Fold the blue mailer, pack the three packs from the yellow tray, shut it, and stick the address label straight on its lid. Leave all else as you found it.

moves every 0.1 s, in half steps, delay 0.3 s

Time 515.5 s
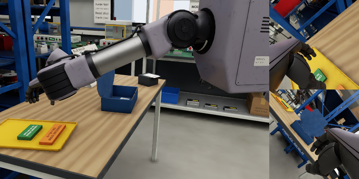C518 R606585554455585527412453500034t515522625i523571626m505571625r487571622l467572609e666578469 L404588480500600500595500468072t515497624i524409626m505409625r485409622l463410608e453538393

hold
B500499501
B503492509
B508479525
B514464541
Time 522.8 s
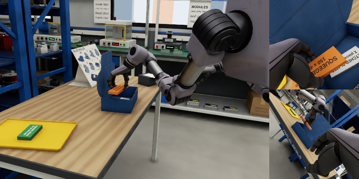C518 R595585576450585514414453478034t515522625i523571626m505571625r487571622l467572609e675578509 L484588544500600498594499465047t515485624i523423625m505423625r487423622l467428609e549569471

L502560532
L499574509
L498580499
L498578496
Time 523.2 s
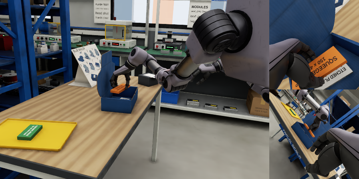C518 R595585576450585514414453478034t515522625i523571626m505571625r487571622l467572609e675578509 L485594561500600499592499461047t515485624i523423625m505423625r487423622l467428609e546559481

L499550497
L498520499
hold
hold
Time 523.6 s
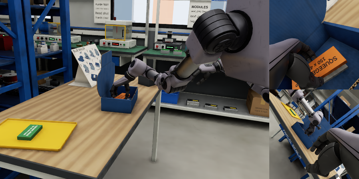C518 R595585576450585514414453478034t515522625i523571626m505571625r487571622l467572609e675578509 L485610562500600499592499461047t515485624i523423625m505423625r487423622l467428609e545560480

hold
hold
L500502500
L500506500
L498510499
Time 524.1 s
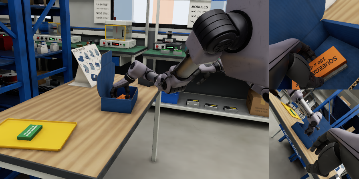C518 R595585576450585514414453478034t515522625i523571626m505571625r487571622l467572609e675578509 L485611562500600499592500462047t515485624i523423625m505423625r487423622l467428609e545560480

L498510499
L498510499502498501500
L500500500500500500500
hold
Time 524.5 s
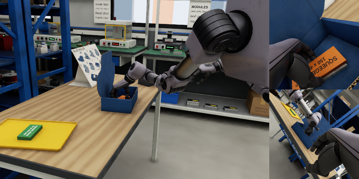C518 R595585576450585514414453478034t515522625i523571626m505571625r487571622l467572609e675578509 L484613562500600499592500462047t515485624i523423625m505423625r487423622l467428609e545560480

L500500500500500500500
hold
hold
hold
Lt501484498i500507499m500505499
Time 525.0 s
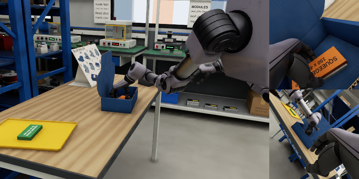C518 R595585576450585514414453478034t515522625i523571626m505571625r487571622l467572609e675578509 L484613562500600500592500462047t515485624i523423625m505423625r487423622l467428609e545560480

Lt500493500i500503500m500502500r500501500
Lt500501500i500499500m500499500r500499500
Ll500499500
Li500499500m500499500r500499500
Lt500501500i500499500m500499500r500499500l500498500
Lt500502500i500498500m500498500r500497500l499497500
Lt500506500i501494500m500494500r499493500l498493500
Lt500507500i501492500m500491500r499491500l497487500
Lt500505500m500493500l497488500
Lt500502500
hold
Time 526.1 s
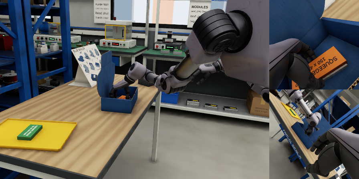C518 R595585576450585514414453478034t515522625i523571626m505571625r487571622l467572609e675578509 L484613562500600500592500462058t515491625i524418626m505418626r486417622l466423610e545560480

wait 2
L500496500
L500456500
L501406498
L499388486
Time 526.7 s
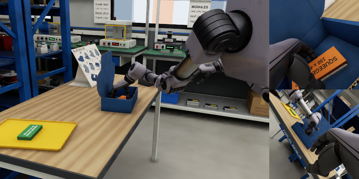C518 R595585576450585514414453478034t515522625i523571626m505571625r487571622l467572609e675578509 L484613562500600500592500462066t515494625i524413626m505413626r486412622l463412610e545560480

L498402466500498500500
L496438430498496499500
L495466394498494499500
L492486371498494499500
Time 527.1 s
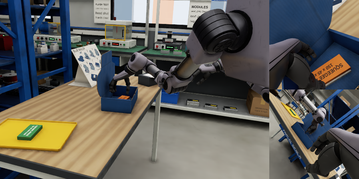C518 R595585576450585514414453478034t515522625i523571626m505571625r487571622l467572609e675578509 L484597561500600501593501462066t515494625i524413626m505413626r486412622l463412610e546560480

L491488370498494499500
L491486370498492499500
L490486372497492501500
L481490378497494501500
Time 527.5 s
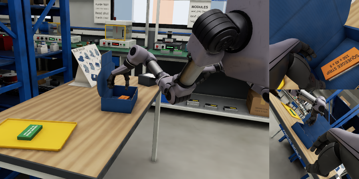C518 R595585576450585514415453478034t515522625i523571626m505571625r487571622l467572609e675578509 L483587541500600501594500465066t515494625i524413626m505413626r486412622l463412610e549570470

L465492389498494499500
L434496405498492499500
L404500423498492499500
L392502431498492499500
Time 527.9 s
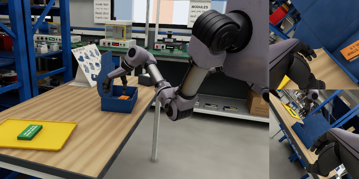C518 R595585576450585514414453478034t515522625i523571626m505571625r487571622l467572609e675578509 L480585514499600501595501470066t515494625i524413626m505413626r486412622l463412610e547581453

L391504433500492500500
L390506430500492500500
L392504431500492500500
L389502432499490502500
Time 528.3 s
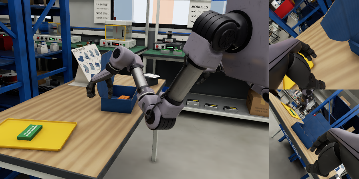C518 R595585576449585514415453478034t515522625i523571626m505571625r487571622l467572609e675578509 L462584496500600500597500476066t515494625i524413626m505413626r486412622l463412610e525581433

L391502433501490503500
L393504434502492501500
L393506434502492501500
L391504433501492503500
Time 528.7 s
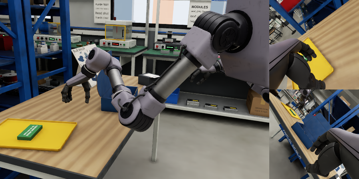C518 R595585576449585514415453478034t515522625i523571626m505571625r487571622l467572609e675578509 L438585481500600499598499482066t515494625i524413626m505413626r486412622l463412610e504569413

L389504432501492503500
L391504433499492502500
L394506435499492502500
L429506459
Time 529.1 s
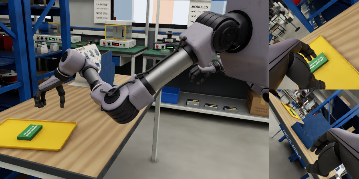C518 R595585576450585514415453478034t515522625i523571626m505571625r487571622l467572609e675578509 L415586467501600500599499488066t515494625i524413626m505413626r486412622l463412610e493557403

hold
L500504500
hold
hold
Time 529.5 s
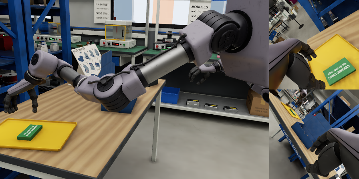C518 R595585576450585514415453478034t515522625i523571626m505571625r487571622l467572609e675578509 L394587454501600500600499493066t515494625i524413626m505413626r486412622l463412610e487550407

hold
L499502502
L499500502
hold
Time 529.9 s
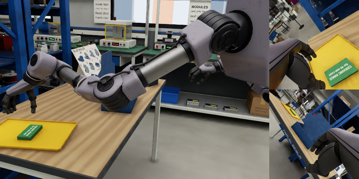C518 R595585576450585514414453478034t515522625i523571626m505571625r487571622l467572609e675578509 L394587454500600500600500493066t515494625i524413626m505413626r486412622l463412610e487550407

L499498502
hold
hold
L502542520500498500500t500502500i500498500m500498500r500498500l500498499
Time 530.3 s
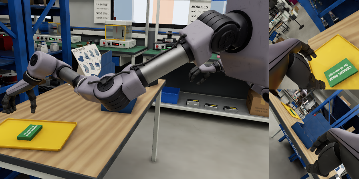C518 R595585576450585514414453478034t515522625i523571626m505571625r487571622l467572609e675578509 L394587454500600500600500493066t515494625i524413626m505413626r486412622l463412610e487550408

L504582540
L509600550501498498500t500501500i500498500
L506594544500496500500l500500501
L502572527l500500501
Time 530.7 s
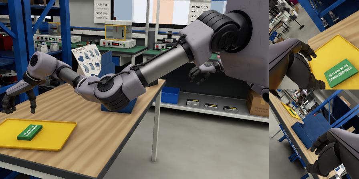C518 R595585576450585514415453478034t515522625i523571626m505571625r487571622l467572609e675578509 L393590455500600500600500494067t515495625i524413626m505412626r486412622l463412609e488552411

L503550511
L500538500
L500534500l500499500
L500520500
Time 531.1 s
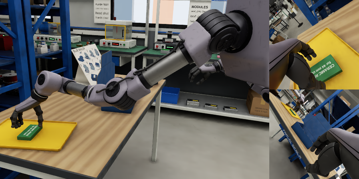C518 R595585576450585514414453478034t515522625i523571626m505571625r487571622l467572609e675578509 L395609464501600500600499495069t515496625i524411626m505411626r485410622l463411609e492557426

hold
hold
L500500500
Lt500499500i500501500m500502500r500501500l500501500
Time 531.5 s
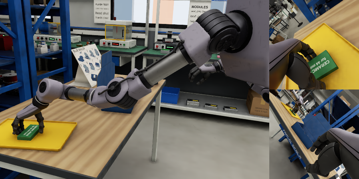C518 R595585576450585514414453478034t515522625i523571626m505571625r487571622l467572609e675578509 L395615464500600500600500496069t515496625i524411626m505411626r485410622l463410609e493558429

Lt500496500i500504500m500505500r500504500l501505500
Ll501505500
Lt500496500i500504500m500505500r500504500l501505500
Lt500496500i500504500m500505500r500505500l501506500
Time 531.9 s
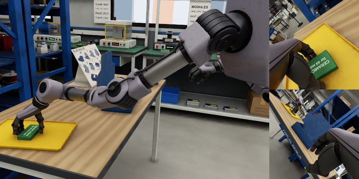C518 R595585576450585514414453478034t515522625i523571626m505571625r487571622l467572609e675578509 L395615464500600500600500496068t515495624i524411626m505412626r485411622l463412609e493558429

Lt500496500i500504500m500505500r500505500l501506500
Lt500496500i500504500m500505500r500505500l501505500
Lt500496500i500505500m500506500r500505500l501505500
Lt500501500i500505500m500501500r500505500l501506500
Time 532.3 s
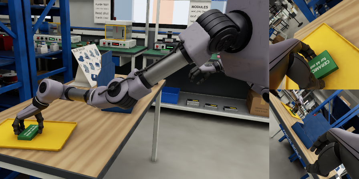C518 R595585576450585514414453478034t515522625i523571626m505571625r487571622l467572609e675578509 L395615464500600500600500496058t515490625i524417626m505418626r486417622l465419609e493558429

Li500505500r500505500l501505500
Lt500496500i500501500m500502499r500501500l500501500
Lt501487499i500503499m500504499r500501500
Lt501480498i500506499m500506499r500502499l500499500
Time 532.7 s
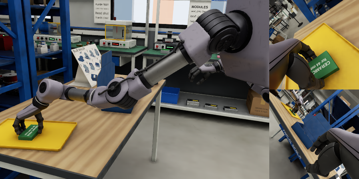C518 R595585576450585514414453478034t515522625i523571626m505571625r487571622l467572609e675578509 L395615464500600500600500496054t515490625i523421626m505421626r486422622l466426609e493558429

Lt501480498i499508499
Li499510499m500507499l500501500
Lr500502500l500502500
hold
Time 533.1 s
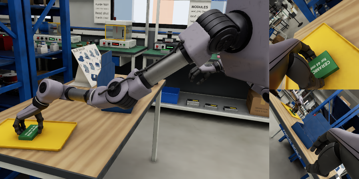C518 R595585576450585514414453478034t515522625i523571626m505571625r487571622l467572609e675578509 L395615464500600500600500496051t515488624i523422625m505422625r486422622l466426609e493558429

hold
hold
hold
L501500498
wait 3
L497474501500502500500
L501446503
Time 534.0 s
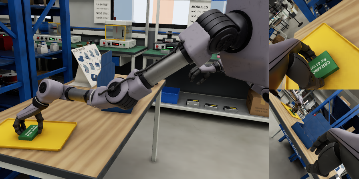C518 R595585576450585514414453478034t515522625i523571626m505571625r487571622l467572609e675578509 L395615464500600500600500496050t515488625i523422625m505422626r486422622l467428609e493558428

L515424509500502500500
L540420520500504500500
L578436538500508500500
L606464553501508498500t500481497
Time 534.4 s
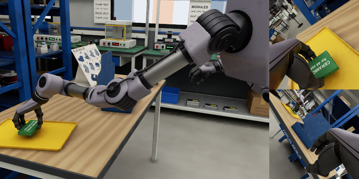C518 R595585576450585514415453478034t515522625i523571626m505571625r487571622l467572609e675578509 L395608464500600500600500495050t515488625i523422625m505422626r486422622l467428609e493558426

L621478560499510497500
L621480560499510497500
L619478561501510498500
L618478560501510498500
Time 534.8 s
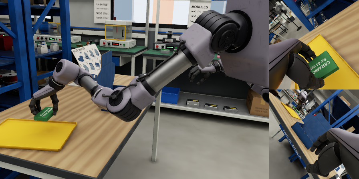C518 R595585576450585514414453478034t515522625i523571626m505571625r487571622l467572609e675578509 L413596473499600500599501490050t515488625i523422625m505422626r486422622l467428609e496562415

L619478561499510497500
L619478561499510497500
L619478561499510497500
L621478563499510497500
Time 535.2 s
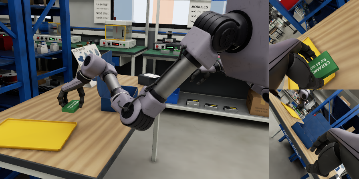C518 R595585576450585514414453478034t515522625i523571626m505571625r487571622l467572609e675578509 L439591486499600500598501483050t514488624i523422625m505422626r486422622l467428609e507572417

L621478563499510497500
L614478563501510498500
L588486575500508500500
L557496591498508499500
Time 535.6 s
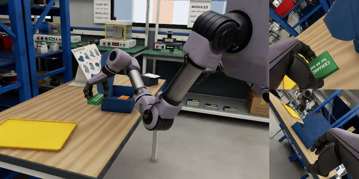C518 R595585576450585514414453478034t515522625i523571626m505571625r487571622l467572609e675578509 L464586498500600500597501476050t514488624i523422625m505422626r486422622l467428609e525581434

L530504605498508499500
L514508612501506498500
L509510611501506498500
L509510608500506500500t502481498
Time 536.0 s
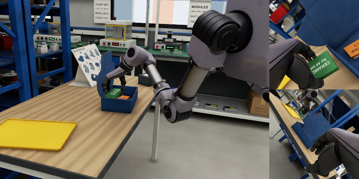C518 R595585576450585514414453478034t515522625i523571626m505571625r487571622l467572609e675578509 L481584515500600500595500470050t514488624i523422625m505422626r486422622l467428609e546581453

L508510610502506501500
L508512613502506501500
L509514608502506501500
L506520597502506501500
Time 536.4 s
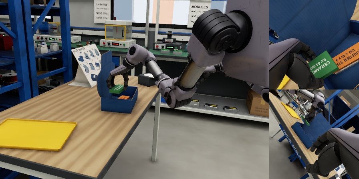C518 R595585576450585514414453478034t515522625i523571626m505571625r487571622l467572609e675578509 L483586539501600499594499466050t514488624i523422625m505422626r486422622l467428609e549572468

L504542559
L501566522
L500580500
L499576497
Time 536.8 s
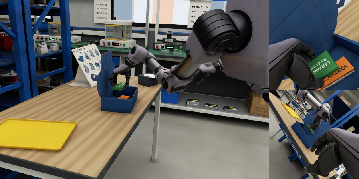C518 R595585576450585514414453478034t515522625i523571626m505571625r487571622l467572609e675578509 L485590561500600499592500462050t515488625i523422625m505422626r486422622l467428609e547559481

L498546499
hold
hold
hold
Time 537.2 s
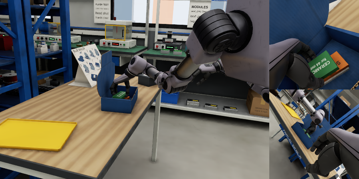C518 R595585576450585514414453478034t515522625i523571626m505571625r487571622l467572609e675578509 L485606561500600499592499461050t515488625i523422625m505422626r486422622l467428609e546560480

L500504500
L500508500
L500508500
L497508501
L497510501
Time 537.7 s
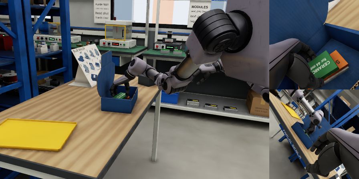C518 R595585576450585514414453478034t515522625i523571626m505571625r487571622l467572609e675578509 L485607562500600500592500462050t515488625i523422625m505422626r486422622l467428609e546560480

L499510502503498499500
L500510500
L500512500500500500500
L501500498
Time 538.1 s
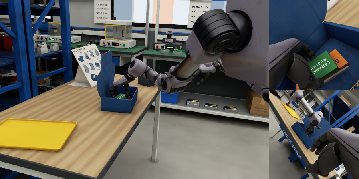C518 R595585576450585514414453478034t515522625i523571626m505571625r487571622l467572609e675578509 L484609562500600500592500462050t515488625i523422625m505422626r486422622l467428609e545560480

hold
hold
hold
hold
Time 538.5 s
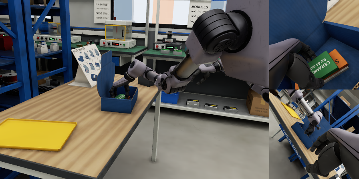C518 R595585576450585514414453478034t515522625i523571626m505571625r487571622l467572609e675578509 L484609562500600501593500462050t515488625i523423625m505422626r486422622l467428609e545560480

hold
Lt501489499i500505499m500504499r500501500
Lt500499500i500501500m500501500r500501500
Lt500501500i500499500m500499500r500499500l500499500
hold
Lt500501500i500499500m500499500r500498500l500498500
Li500499500m500499500r500498500l500498500
Lt500504500i500495500m500495500r500495500l499495500
Lt500506500i501491500m500491500r499492500l498489500
Lt500506500i501491500m500491500r499491500l497486500
Lt500503500
